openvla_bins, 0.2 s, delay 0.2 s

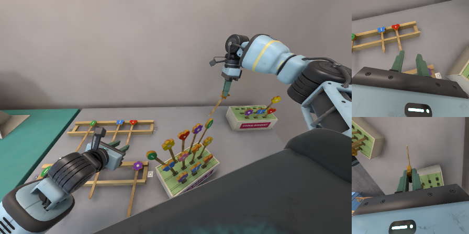R 240 -115 624, -5 88 47, 10 -47 88, 10. L -218 115 515, 15 -9 99, 91 40 -10, 32. Base. Head -21 43. Camera 574, 0 -73 -69

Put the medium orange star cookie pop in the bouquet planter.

167 120 128 142 132 108 22 109 153 114 101 115 106 74 128 128 128 128 128
